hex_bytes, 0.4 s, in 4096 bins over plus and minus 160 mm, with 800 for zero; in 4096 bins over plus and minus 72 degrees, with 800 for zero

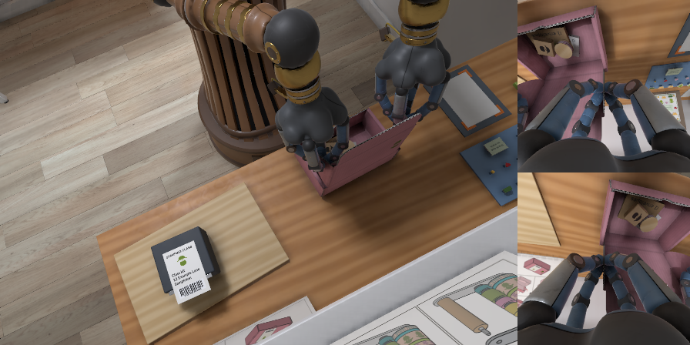R 86 637 255, 23 92 -31, 96 -27 -9, 4, tips 0 -11 179, 12 1 179, 1 12 178, -11 -1 178. L 271 636 349, 12 92 -37, 50 27 82, 5, tips 0 13 178, 12 0 178, 0 -12 179, -11 1 178. Base. Camera 1601, -7 94 34, 100 7 0

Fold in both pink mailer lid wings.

8C17F881C7A975E953FFF8008008008008008008008008008008008008B38028148547556ADFFF800800800800800800800800800800800800800800800
